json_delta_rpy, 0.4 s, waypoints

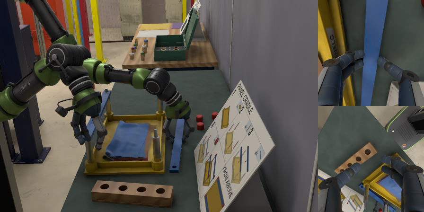R 414 -287 188, 0 0 -100, -77 64 0, 41, tips 0 -30 145, 12 29 147, -12 29 146. L 646 37 16, 0 0 -100, 100 -5 0, 24, tips 0 20 144, 12 -21 146, -12 -21 145. Base. Camera 671 -1145 668, -7 91 -40, 100 6 -4

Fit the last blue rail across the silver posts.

{"right": {"position": {"x": -0.2, "y": 0.2, "z": 0.1}, "thumb": {"thumb_x": 0.0, "thumb_y": 0.4, "thumb_z": 0.1}, "index": {"index_x": 0.0, "index_y": 0.4, "index_z": 0.1}, "middle": {"middle_x": 0.0, "middle_y": 0.1, "middle_z": -0.1}}, "left": {"position": {"x": -7.2, "y": -1.9, "z": 161.4}, "rotation": {"roll": 0.5, "pitch": -0.3, "yaw": 2.2}, "grip": 0.07, "thumb": {"thumb_x": 0.0, "thumb_y": -19.4, "thumb_z": -8.3}, "index": {"index_x": 0.0, "index_y": 16.8, "index_z": -5.9}, "middle": {"middle_x": 0.0, "middle_y": 15.0, "middle_z": -4.9}}}
